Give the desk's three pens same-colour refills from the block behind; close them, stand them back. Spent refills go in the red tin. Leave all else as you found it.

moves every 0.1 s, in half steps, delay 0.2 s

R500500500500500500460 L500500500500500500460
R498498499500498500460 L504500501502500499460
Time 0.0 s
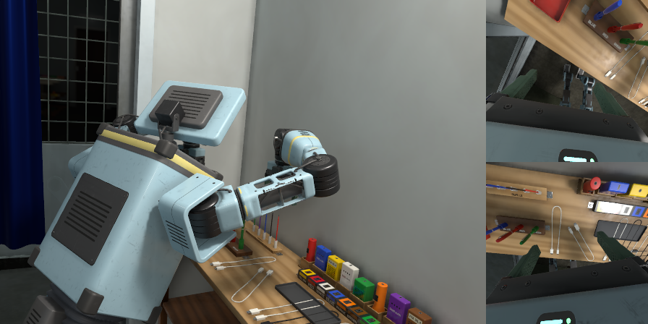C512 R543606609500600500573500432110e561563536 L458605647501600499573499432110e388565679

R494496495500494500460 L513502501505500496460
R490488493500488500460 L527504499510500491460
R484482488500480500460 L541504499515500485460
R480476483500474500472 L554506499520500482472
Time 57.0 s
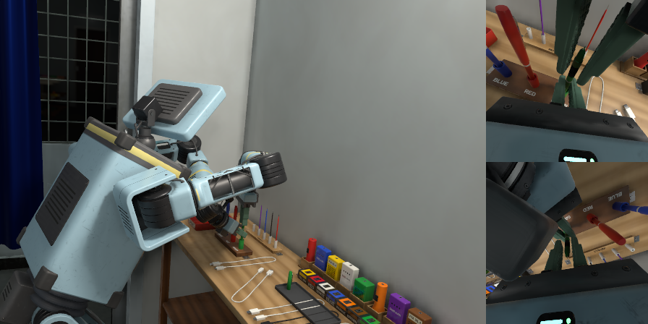C512 R513639632499600500461500592018e526569558 L515651632565557550561500421009e453578665

R500500500502394499500e505510494
R500500500500394500500
R500500500500394500500
R501500502500392500500
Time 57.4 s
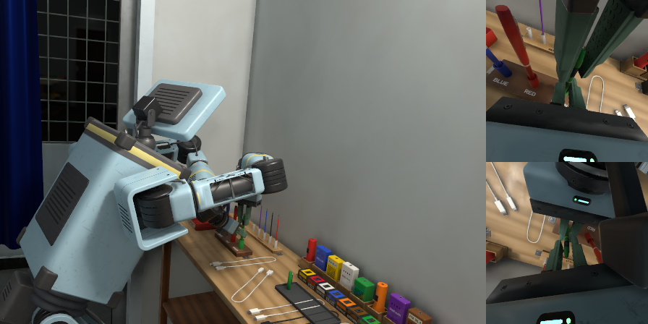C512 R513639632499600500407499536018e527572557 L515651632565557550561500421009e453578665

R500502500500392500500
R501502502502394499500e502506499
R500500500500394500500
R500500500500394500500
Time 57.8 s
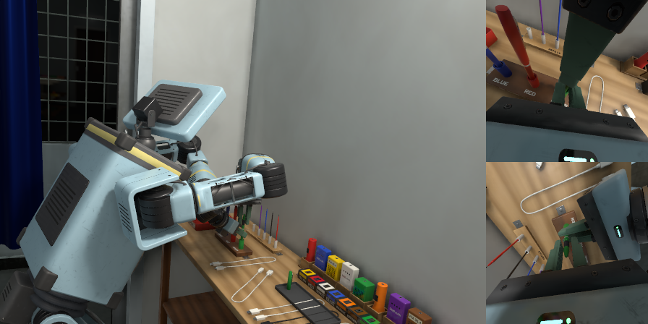C512 R513639632499600500410499456018e528576557 L515651632565557550561500421009e453578665

R500502500500394500500
R502500501500392500500
R502500501500392500500
R501500502500394500500e501506498
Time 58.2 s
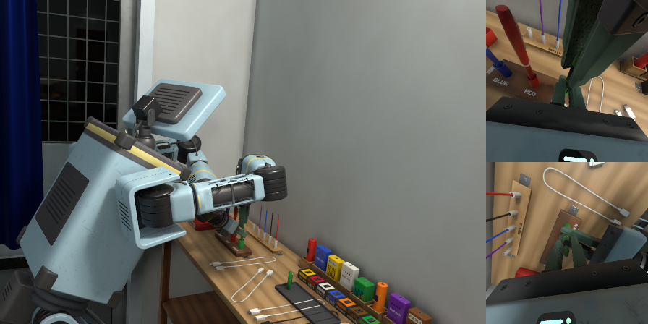C512 R513639632500600500469499405018e528578557 L515651632565557550561500421009e453578665

R500502500500394500500
R500500500500394500500
R500500500500394500500
R500500500502392499500e501500498
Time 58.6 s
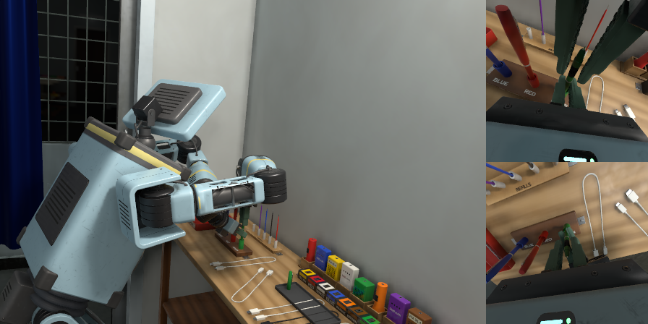C512 R514639632500600499548500412018e529580557 L515651632565557550561500421009e453578665

R500502500502392499500
R501500502500410500500
R501500502500452500500
hold
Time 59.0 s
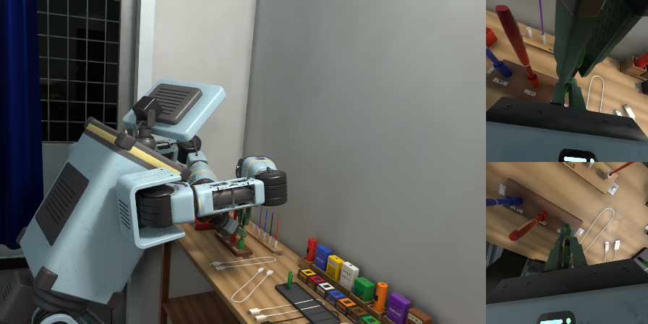C512 R513639632500600500597500475018e529581556 L515651632565557550561500421009e453578665

hold
R502500499500500500482
hold
hold
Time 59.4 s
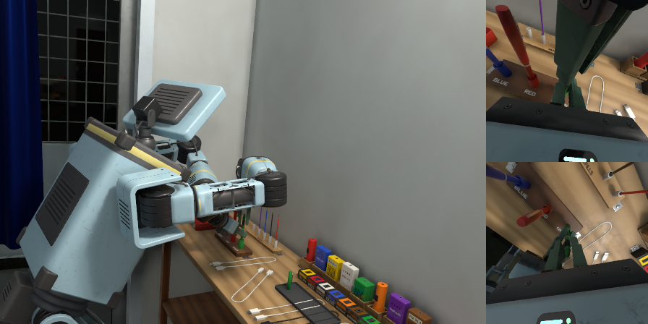C512 R513639632500600500600500496018e529582557 L515651632565557550561500421009e453578665

hold
R500500500498504501500
R500502500498538501500
R500502500500580500500
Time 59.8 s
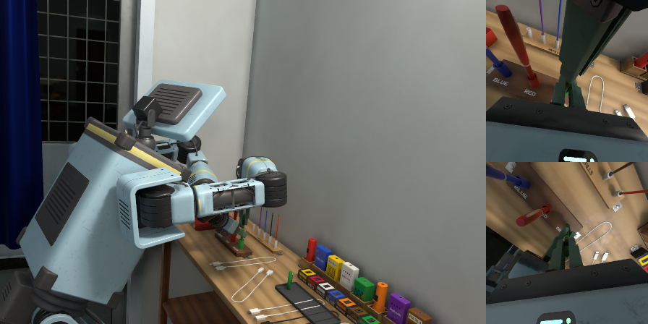C512 R514639632500600500600500496009e529582556 L515651632565557550561500421009e453578665

R500502500500600500500
R500502500498604501500e498490501
R500502500498606501500
R500502500500608500500
